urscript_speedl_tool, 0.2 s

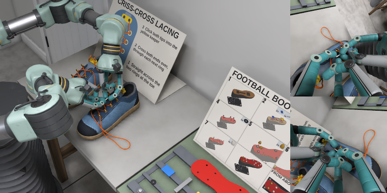R -149 873 882, 75 62 25, -46 75 -48, 7, tips 0 24 111, 5 1 144, -5 1 144. L -134 867 895, -12 82 -55, -63 -50 -60, 22, tips 0 -28 102, 12 -8 146, -12 -8 146. Base. Camera 1000, 0 70 72, 100 0 0

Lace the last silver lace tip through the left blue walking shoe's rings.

speedl(in_tool([-0.003, 0.001, -0.001, -0.04, -0.02, -0.02]), a=5) # right
rq_move(225) # right
set_thumb([0.000, 0.000, 0.000]) # right
set_index([0.000, 0.000, 0.000]) # right
set_middle([0.000, 0.000, 0.000]) # right
speedl(in_tool([0.002, -0.001, -0.008, 0.00, 0.00, 0.00]), a=5) # left
rq_move(217) # left
set_thumb([0.000, 0.000, 0.000]) # left
set_index([0.000, 0.000, 0.000]) # left
set_middle([0.000, 0.000, 0.000]) # left
set_base([0.000, 0.000, 0.00])
